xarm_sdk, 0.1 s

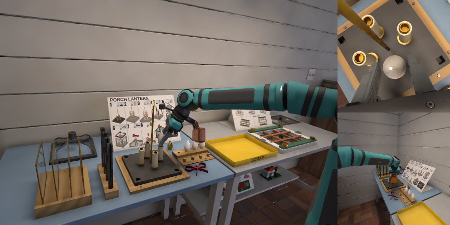R 692 177 148, 30 38 -87, 80 -60 1, 41. Base. Camera 78 728 555, 69 -65 -31, -67 -74 7
arm.set_servo_cartesian([691.7, 177.0, 148.2, 179.1, -29.2, 53.5])
arm.set_gripper_position(314)
base.move(0.0, 0.0, 0.0)

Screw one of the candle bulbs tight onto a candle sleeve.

arm.set_servo_cartesian([693.2, 176.4, 147.0, 179.9, -29.2, 81.7])
arm.set_gripper_position(352)
base.move(-0.1, -0.1, 0.0)
